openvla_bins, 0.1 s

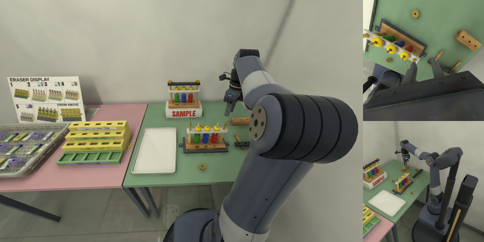R 227 -45 575, -1 76 65, 65 -49 58, 37. Base. Camera 539, 0 -76 -65

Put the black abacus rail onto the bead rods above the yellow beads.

140 137 132 129 116 119 86 128 128 128
